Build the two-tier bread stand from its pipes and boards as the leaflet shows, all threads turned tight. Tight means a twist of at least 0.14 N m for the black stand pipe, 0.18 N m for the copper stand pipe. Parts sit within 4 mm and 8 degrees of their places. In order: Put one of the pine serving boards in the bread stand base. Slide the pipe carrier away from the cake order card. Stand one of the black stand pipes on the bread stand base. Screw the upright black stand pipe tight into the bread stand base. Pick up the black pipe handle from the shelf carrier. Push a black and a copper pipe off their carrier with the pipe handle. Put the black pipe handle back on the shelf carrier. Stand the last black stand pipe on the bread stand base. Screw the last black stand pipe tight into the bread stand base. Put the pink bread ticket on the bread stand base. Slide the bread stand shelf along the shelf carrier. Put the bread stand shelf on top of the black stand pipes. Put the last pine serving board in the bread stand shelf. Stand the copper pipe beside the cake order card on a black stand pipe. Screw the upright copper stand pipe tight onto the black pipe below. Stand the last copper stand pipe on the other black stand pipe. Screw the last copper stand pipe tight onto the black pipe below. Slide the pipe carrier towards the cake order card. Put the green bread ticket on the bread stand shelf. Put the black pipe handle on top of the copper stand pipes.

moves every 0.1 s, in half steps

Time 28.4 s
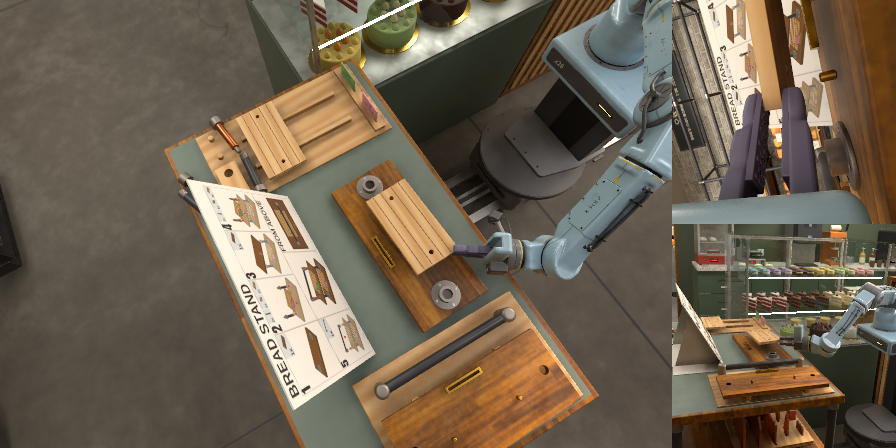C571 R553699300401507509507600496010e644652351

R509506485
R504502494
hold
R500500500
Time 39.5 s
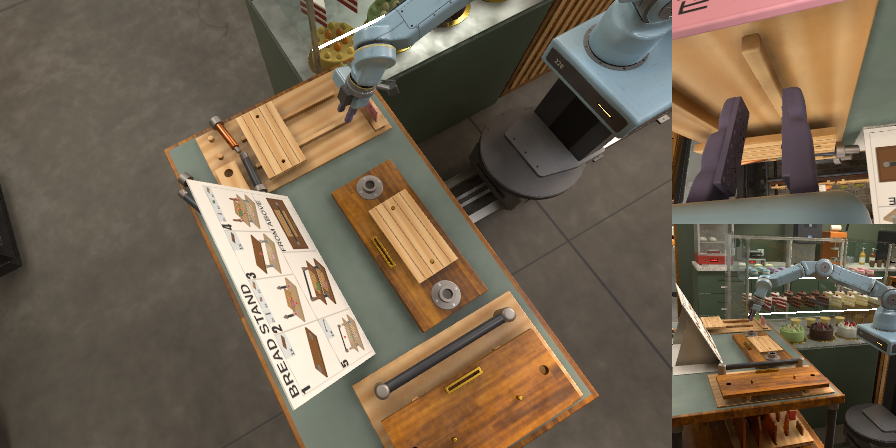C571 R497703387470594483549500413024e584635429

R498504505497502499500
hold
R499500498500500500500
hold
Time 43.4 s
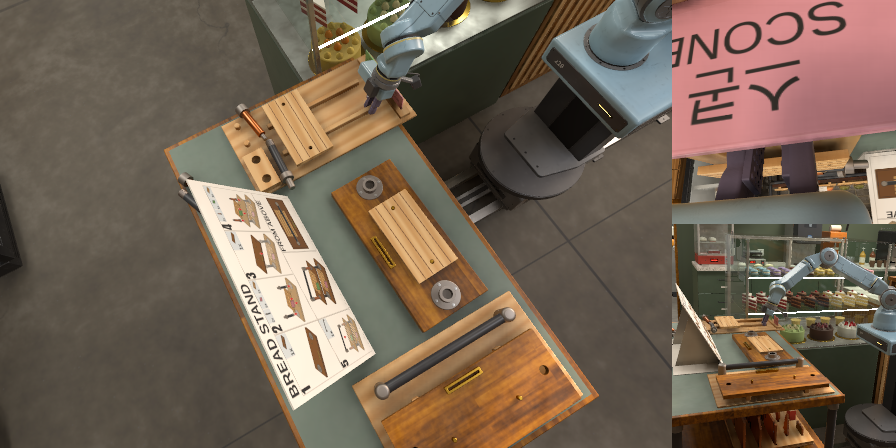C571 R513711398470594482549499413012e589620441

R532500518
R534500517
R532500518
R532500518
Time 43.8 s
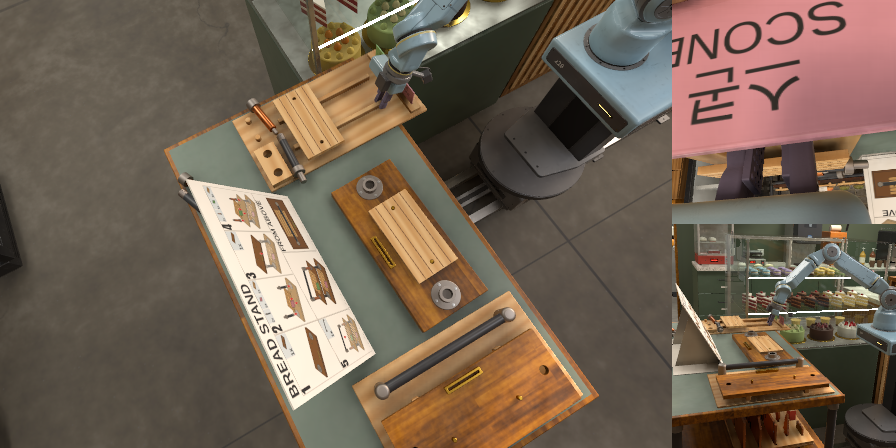C571 R520711402470594482549499413012e592614444

R532500516
R529500515
R524500513
R520500511
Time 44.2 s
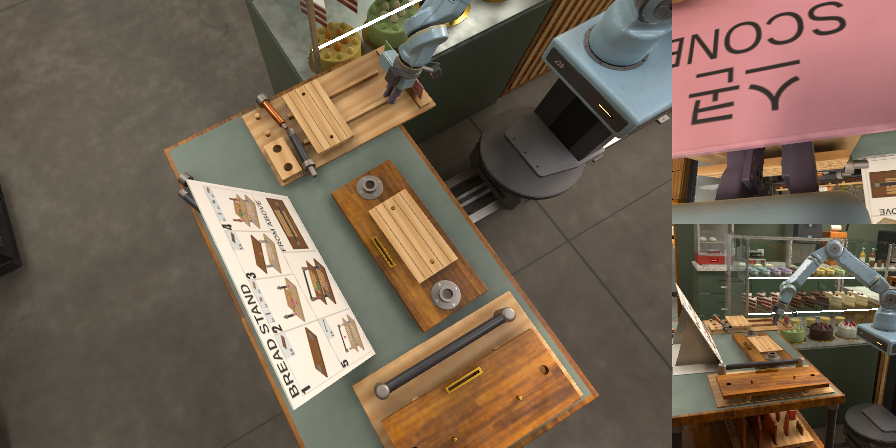C571 R526711405470594482549499413012e595610445

R518500510
R510500508
R507500506
hold
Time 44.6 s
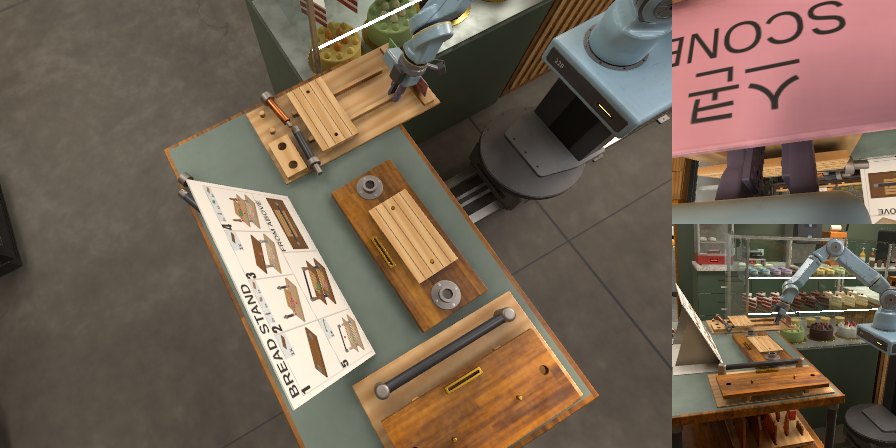C571 R528711407470594482549499413012e596609446

hold
R500500500500500500500
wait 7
R500500500500500500514
hold
R500500500
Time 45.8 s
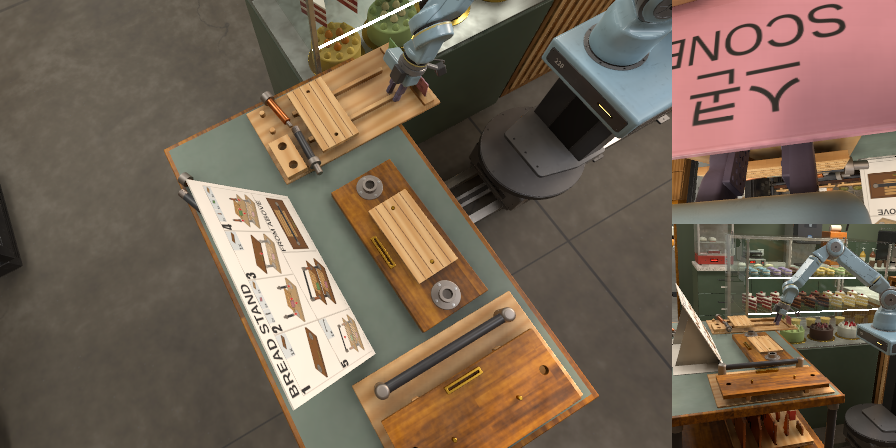C571 R528711407470594482549499413025e596609446

hold
R500500500502500499500
R501498497
R502494495
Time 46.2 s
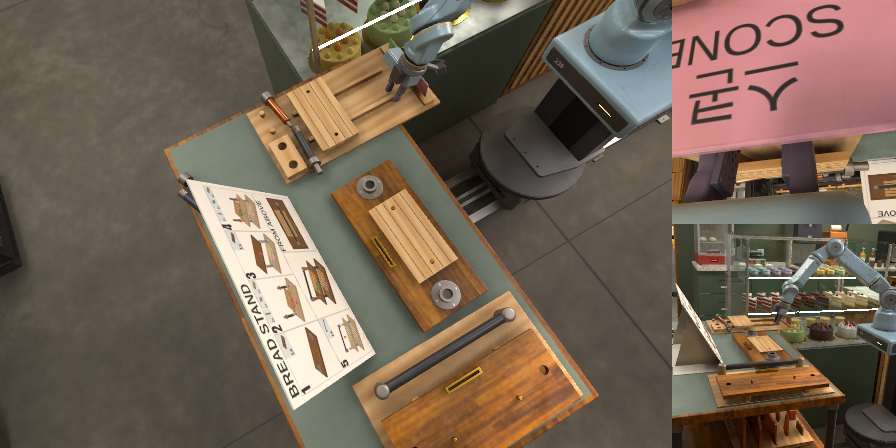C571 R528711407470594483550500413026e596608446

R505478496500502500500
R505456498500506500500
R500442500501506497500
R492442501503506497500
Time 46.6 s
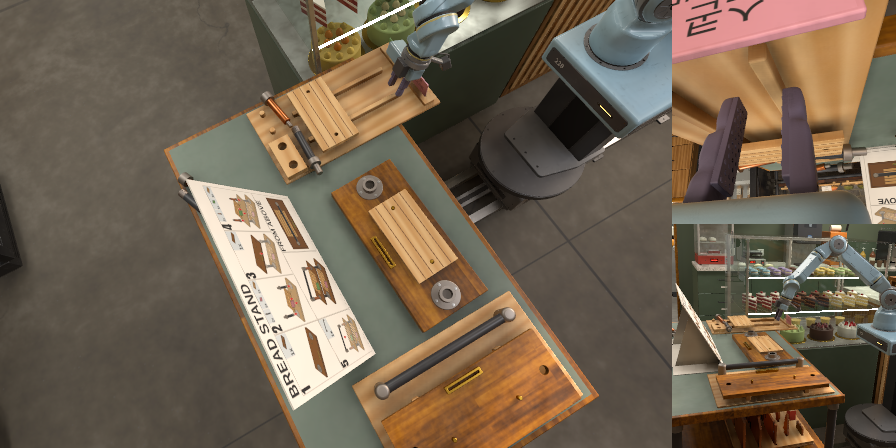C571 R529703406470594484547500412026e600604445

R465448496502510499500
R434458484502512499500
R419462471502512499500
R424454458499510503500
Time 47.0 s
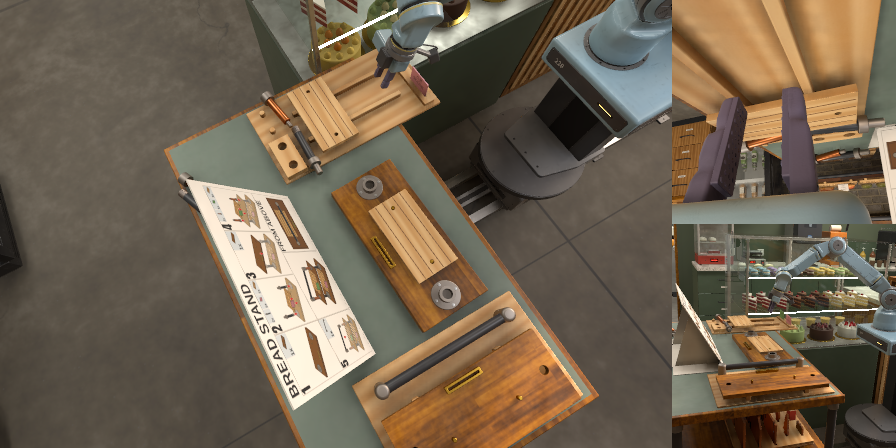C571 R517693403470595488540501408026e597607441

R443450451497508503500
R461458456497504503500
R477472469497502503500
R493488485
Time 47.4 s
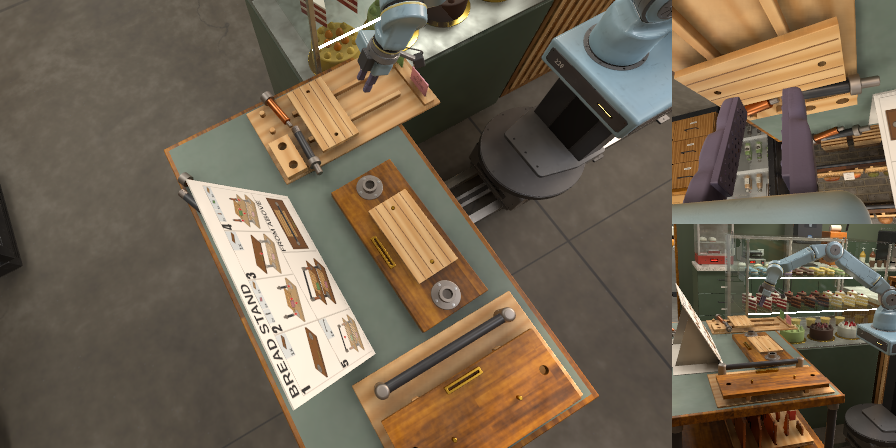C571 R508684394468594487536500407026e595611434

hold
hold
hold
B503500500
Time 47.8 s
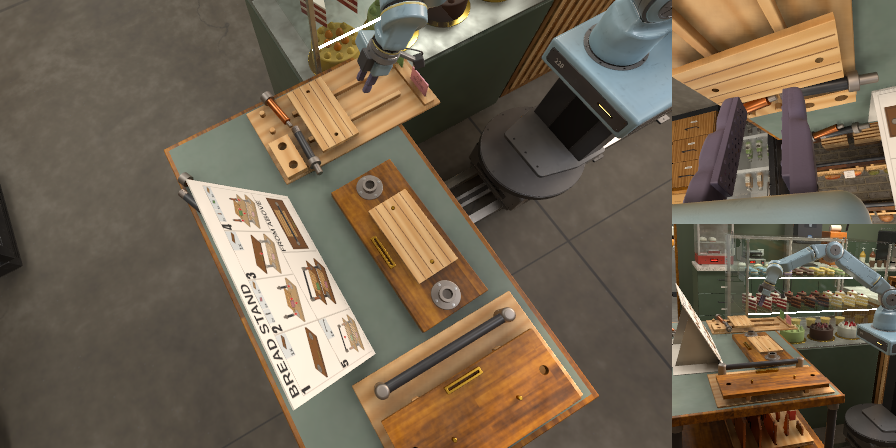C571 R508683393468594487536499407026e595612434

B512500500
B524500500
B536500500
B546500500
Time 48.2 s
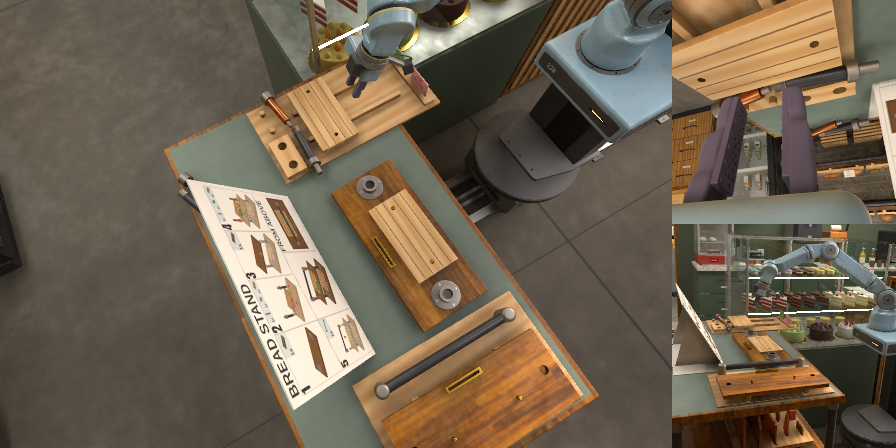C571 R500683389467594487536499407026e586611429

B554500500
B560500500
B562500500
B562500500
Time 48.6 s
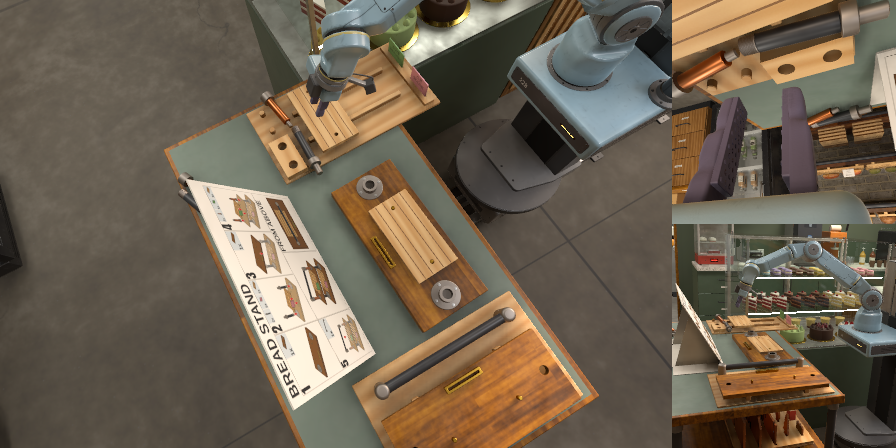C571 R478684376467594487536499407026e565611417

B560499500
B556499500
B549500500
B540500500
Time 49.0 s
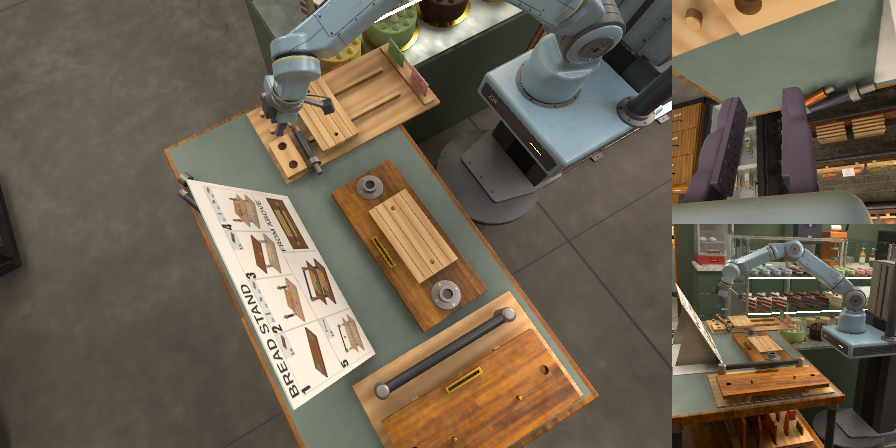C571 R457684364468594487536499407026e543611405

B529500500
hold
hold
hold
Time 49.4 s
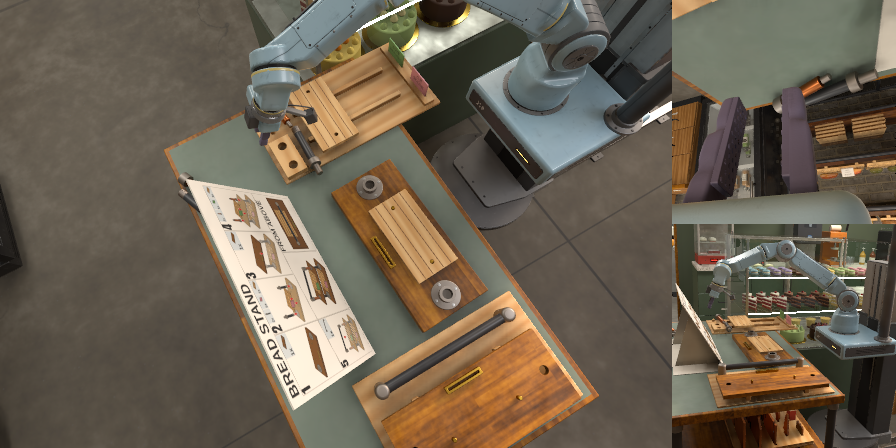C571 R450683361468594487536499407026e537612402

hold
hold
hold
hold
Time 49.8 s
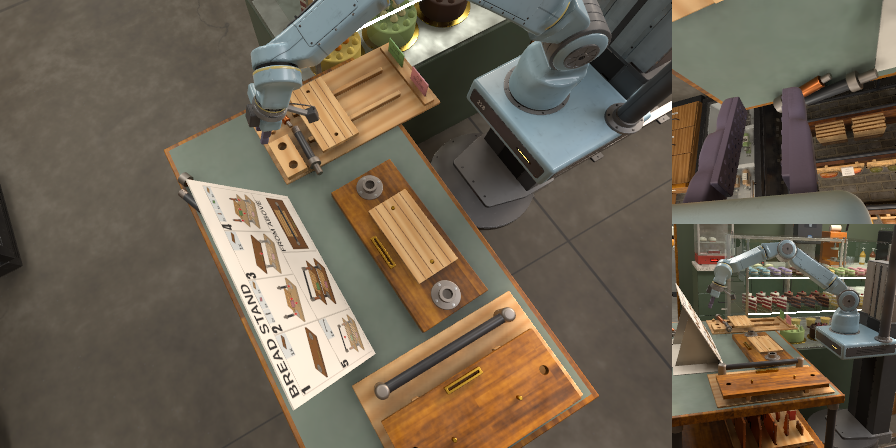C571 R450683361467594487536499407026e537611402

R513490494493520494506
R528484489484542490500
R543496483480560485500
R548518480477572482500
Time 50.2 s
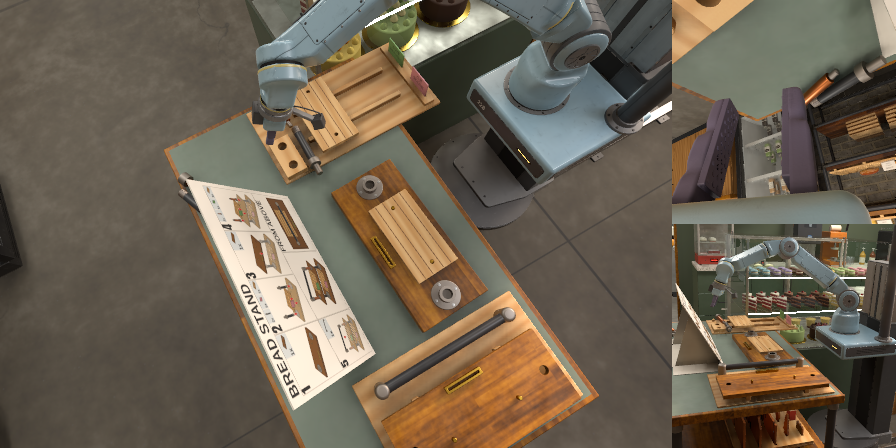C571 R456682359471595486509489401032e540608400

R549534478476578480500
R550542480478578479500
R546548481479580479500
R542550481480580480500
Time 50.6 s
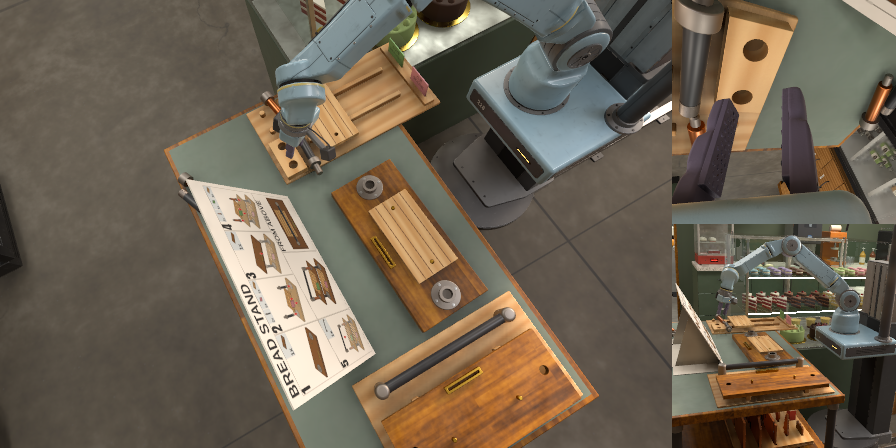C571 R466691355477596486450476417032e543605393

R535554486482576480500
R526554490485568482500
R517542494490552487500
R511526495493534490500
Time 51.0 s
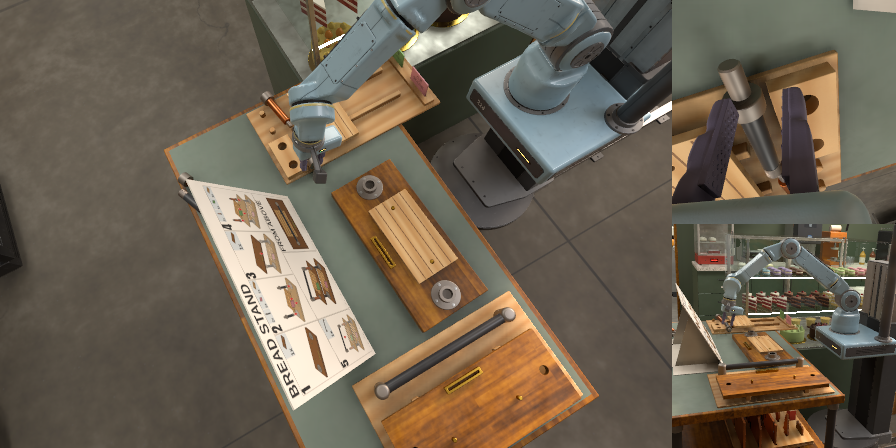C571 R473702352483598486413478455032e544607387

R504510498496516495500
R500504500
hold
hold
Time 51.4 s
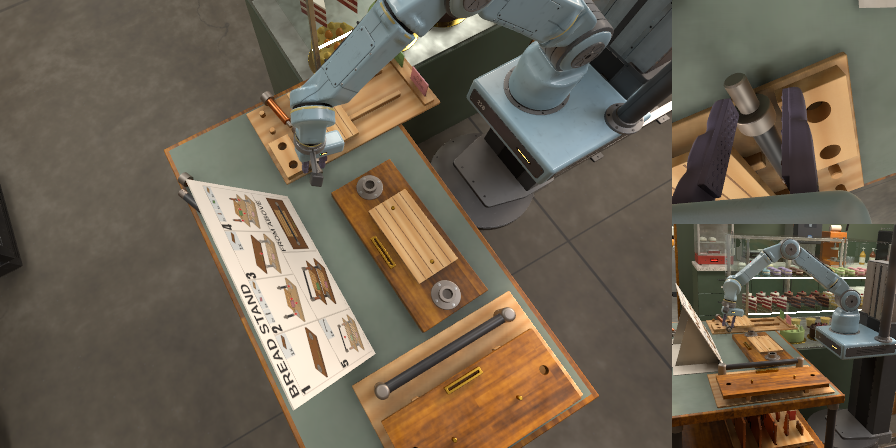C571 R473703352484598485410479462032e543608386

R511508504503494501494
R520514506503490501500
R517518503503492501500e498498510
R508522503503494501500e494506507
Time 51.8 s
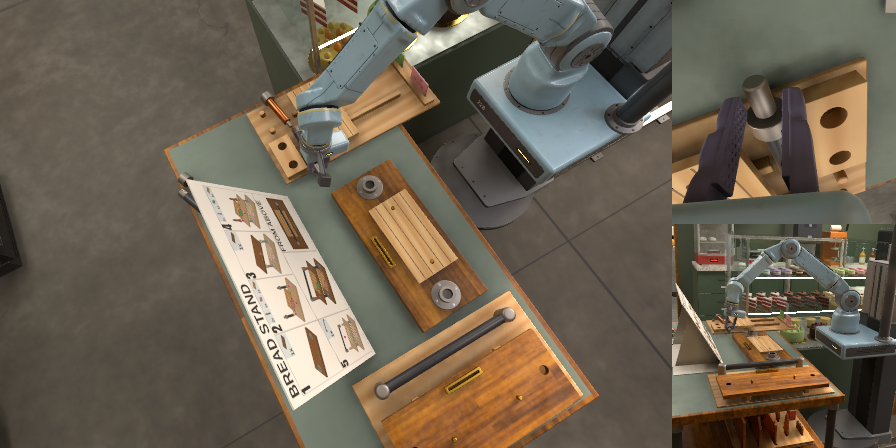C571 R476706353484598486412479457026e543607387

R502522499e493510499
R501518497
R499512498
R499508498
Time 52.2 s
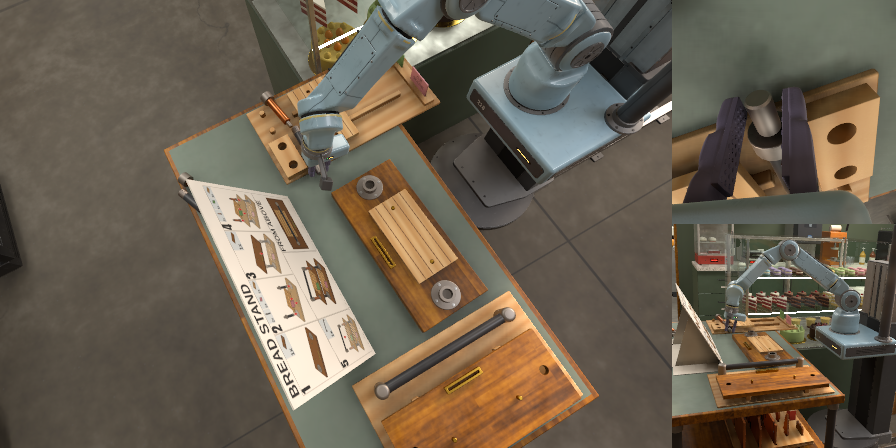C571 R476710353484598486413479456026e542609387

R503504501
R506502504
hold
hold
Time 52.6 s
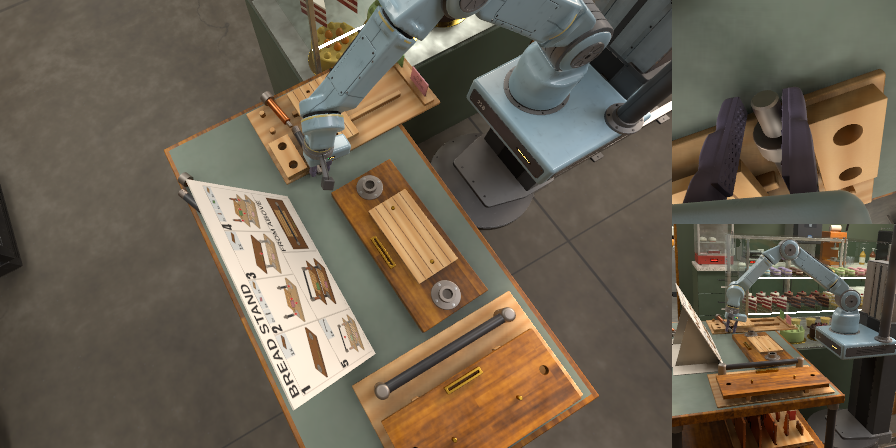C571 R477710353484598486413479456026e542609387

R500500500500500500474
hold
hold
hold
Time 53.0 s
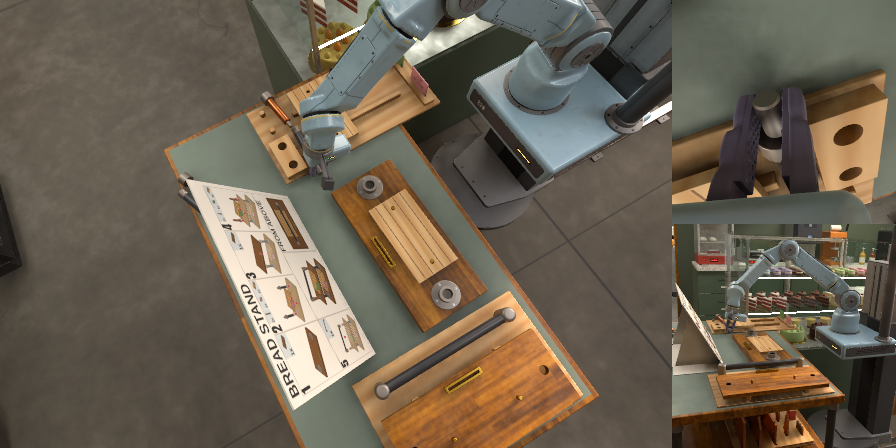C571 R477710353484598486413480456015e542609387

hold
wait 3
R500490500
R500480500
R503462501499500498500
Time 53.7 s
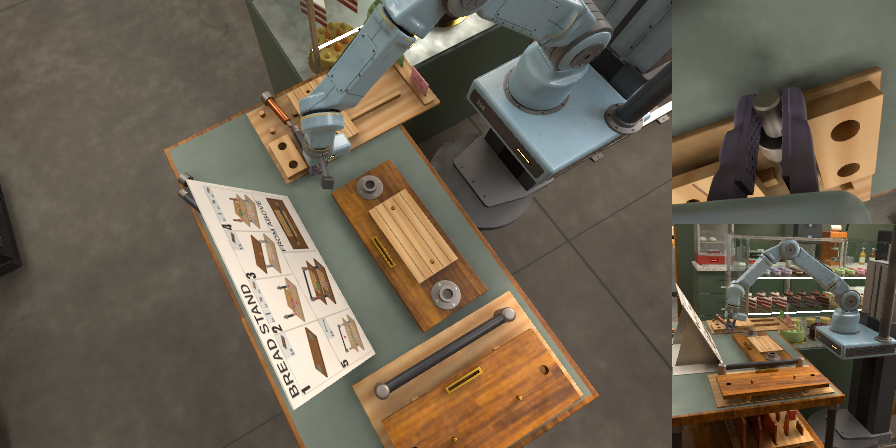C571 R477708353484598486413479456015e543608387

R510446502500498496500
R526432508501496487500
R543424512500494476500
R559420515500492467500
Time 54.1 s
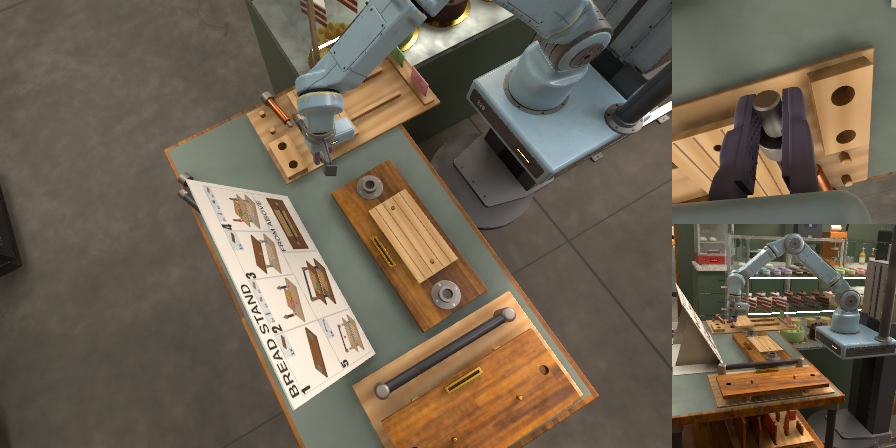C571 R482695354494599485412488454015e548601391

R570418514500490461500
R574416513498490457500
R572418509494490457500
R569424502487490457500
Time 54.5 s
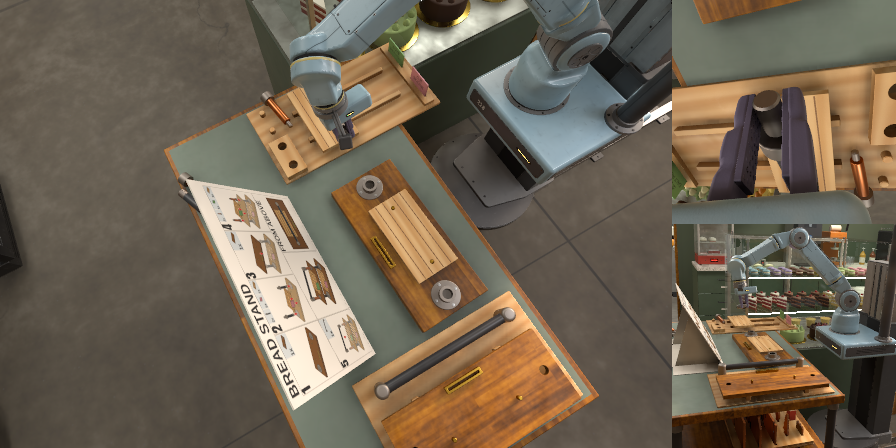C571 R498677357525596484416513447015e552595396

R570424495482490455500
R567426487476492456500
R562434481470496459500
R553444476465500461500e492502536
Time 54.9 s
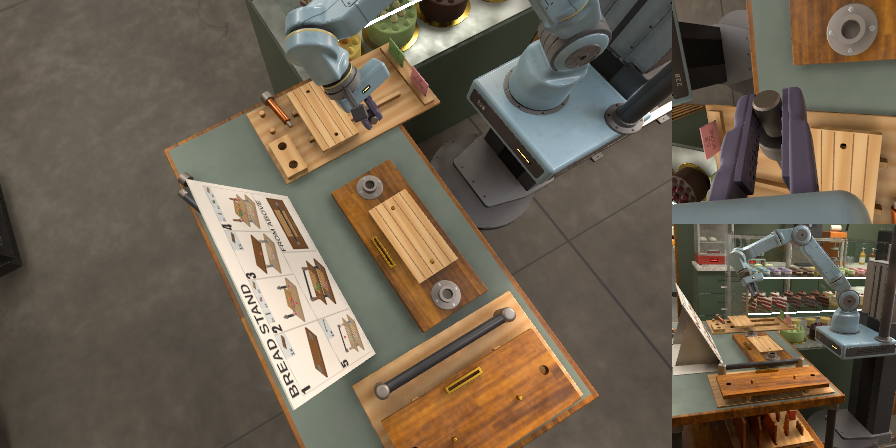C571 R512661355554579471426528439015e554592402

R542454472461502463500
R530466469457506467500
R519478465455510472500
R507490466454514477500
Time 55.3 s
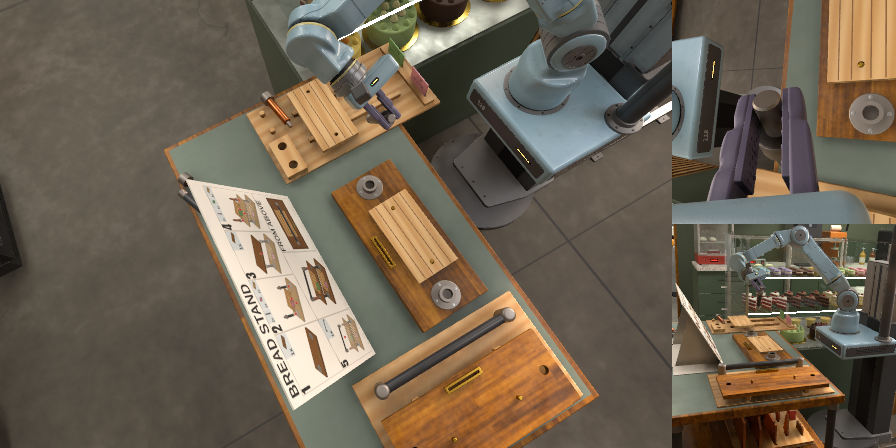C571 R519653349568551448430526433015e551594409

R497504469454516481500
R484520470452522486500
R474532472454526490500
R469538475455528492500
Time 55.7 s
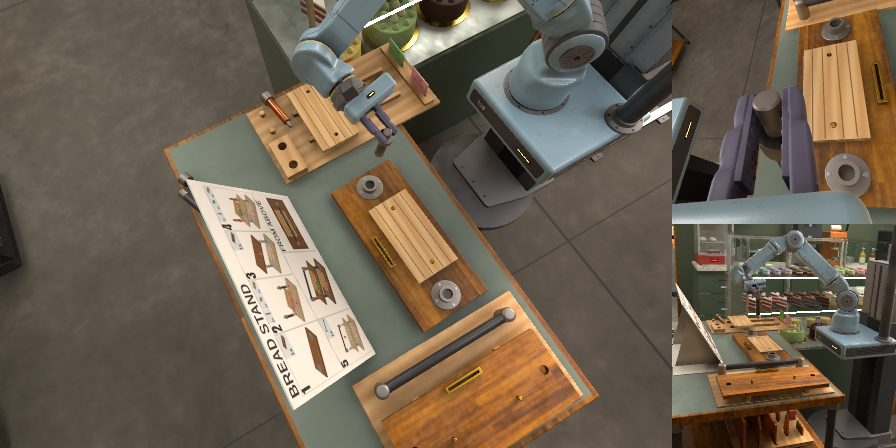C571 R516656342563521425422511438015e544602414

R468540477460526494500
R476532485472522495500
R485520491482514499500
R494510496491508500500
